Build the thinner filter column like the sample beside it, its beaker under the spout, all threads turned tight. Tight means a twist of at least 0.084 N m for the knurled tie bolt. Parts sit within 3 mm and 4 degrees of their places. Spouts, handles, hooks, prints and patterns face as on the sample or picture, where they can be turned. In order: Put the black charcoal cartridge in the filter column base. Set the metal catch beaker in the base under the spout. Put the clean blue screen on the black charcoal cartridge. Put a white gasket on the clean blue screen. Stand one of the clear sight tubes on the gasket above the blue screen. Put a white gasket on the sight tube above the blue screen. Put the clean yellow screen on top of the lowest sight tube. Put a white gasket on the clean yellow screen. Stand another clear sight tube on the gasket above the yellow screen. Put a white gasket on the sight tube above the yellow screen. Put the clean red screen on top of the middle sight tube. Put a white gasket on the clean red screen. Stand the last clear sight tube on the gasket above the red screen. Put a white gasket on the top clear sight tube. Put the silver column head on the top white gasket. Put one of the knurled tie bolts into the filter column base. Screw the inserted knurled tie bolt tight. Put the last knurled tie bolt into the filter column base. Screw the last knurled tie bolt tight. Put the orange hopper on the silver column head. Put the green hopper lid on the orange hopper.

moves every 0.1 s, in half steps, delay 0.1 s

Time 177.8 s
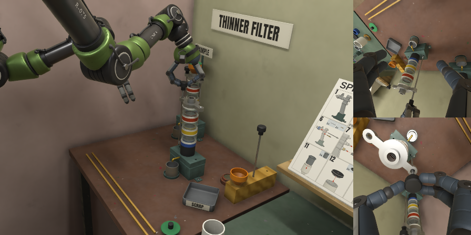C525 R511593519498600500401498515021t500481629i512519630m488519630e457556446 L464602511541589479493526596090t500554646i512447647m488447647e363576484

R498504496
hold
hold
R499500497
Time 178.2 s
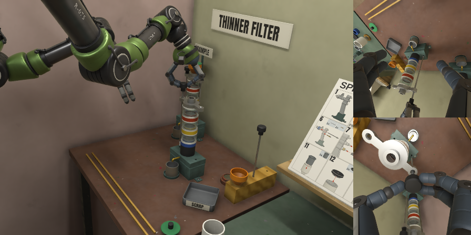C525 R510594519499600500401499515021t500481629i512519630m488519630e456556446 L464602511541589479493526596090t500554646i512447647m488447647e363576484

hold
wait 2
R498500496
R498502496
R498506496
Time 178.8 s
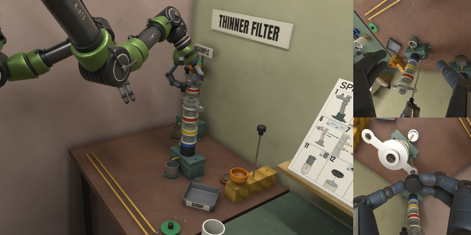C525 R510595519499600500401499515021t500481629i512519630m488519630e456556445 L464602511541589479493526596090t500554646i512447647m488447647e363576484

R498506496
R499506497
R499506497
hold
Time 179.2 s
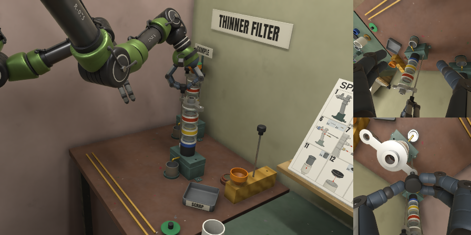C525 R510596519499600500401500515021t500481629i512519630m488519630e456557445 L464602511541589479493526596090t500554646i512447647m488447647e363576484

hold
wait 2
R498494496
R498488496
R497484498
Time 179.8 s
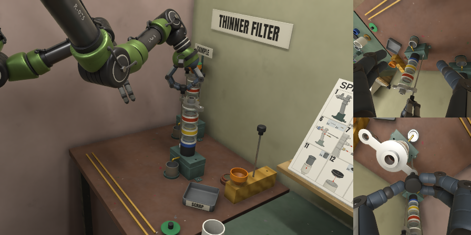C525 R510596519499600500401499515021t500481629i512519630m488519630e456557445 L464602511541589479493526596090t500554646i512447647m488447647e363576484

R498484499
R498488499
hold
hold
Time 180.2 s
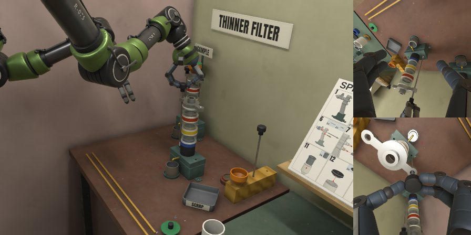C525 R510594519500600500401500515021t500481629i512519630m488519630e456556445 L464602511541589479493526596090t500554646i512447647m488447647e363576484

hold
R499502497
R499504497
R500508496
R499508497
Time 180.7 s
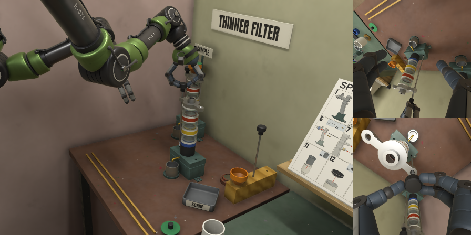C525 R510594519499600500401500515021t500481629i512519630m488519630e456556445 L464602511541589479493526596090t500554646i512447647m488447647e363576484

R499508497
R499506497
R499504497
hold
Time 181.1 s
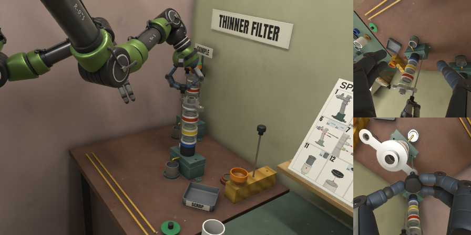C525 R510596519499600500401499515021t500481629i512519630m488519630e456557445 L464602511541589479493526596090t500554646i512447647m488447647e363576484

hold
hold
R499504497
R502510497
R502514497
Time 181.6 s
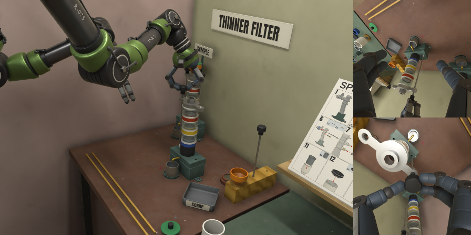C525 R510597519499600500401499515021t500481629i512519630m488519630e456557445 L464602511541589479493526596090t500554646i512447647m488447647e363576484

R503514495502502501500
R502510497502516501500
R500504496500532500500
R499500497500544500500
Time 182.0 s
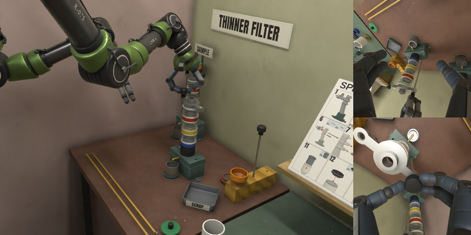C525 R511599519499600501402499520021t500481629i512519630m488519630e456557445 L464602511541589479493526596090t500554646i512447647m488447647e363576484

R499500497500548500500
R499500497500550500500
R499498497500548500500
R499496497500534500500
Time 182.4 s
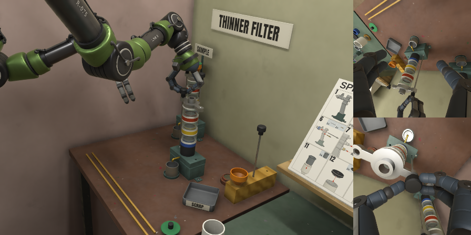C525 R511599519499600501411499546021t500481629i512519630m488519630e458554448 L464602511541589479493526596090t500554646i512447647m488447647e363576484

R499494497
R499492497
R499490497
R499490497
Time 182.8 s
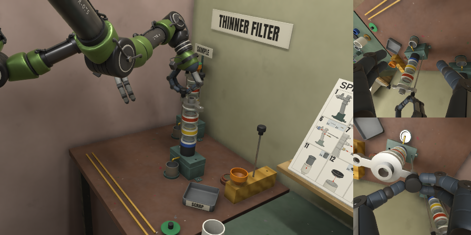C525 R511599519499600501417499555021t500481629i512519631m488519630e459552450 L464602511541589479493526596090t500554646i512447647m488447647e363576484

hold
hold
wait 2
Rt500502499i500499500m500499500
Rt500501500i500499500m500501500
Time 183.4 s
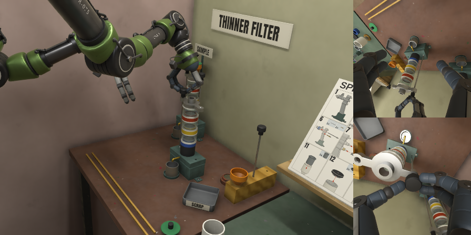C525 R511599519499600501417499555021t500481629i512520631m488519630e459552450 L464602511541589479493526596090t500554646i512447647m488447647e363576484

Rt500498500i500502500m500502500
Rt500497500i500503500m500503500
Rt500496500i500504500m500504500
Rt500495500i500504500m500504500
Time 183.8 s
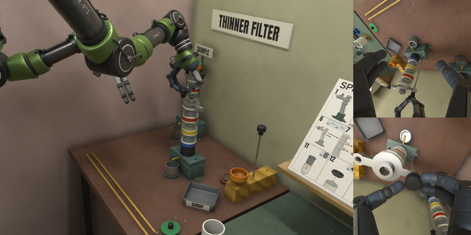C525 R511598519499600501417499555027t500478630i512523632m488522631e459551450 L464602511541589479493526596090t500554646i512447647m488447647e363576484

Ri500502499
Ri500501499
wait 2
R498494496500498500500
R498484496498496499500
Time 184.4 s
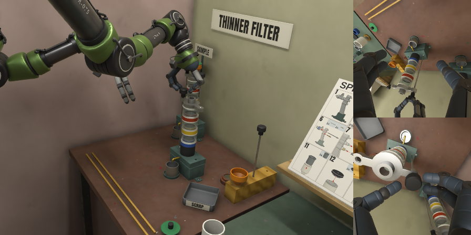C525 R511598519499600501417499555033t500474630i512525631m488525631e459551450 L464602511541589479493526596090t500554646i512447647m488447647e363576484

R496476495497488493500
R493472496496478488500
R487478499493470484500
R478488501492466481500
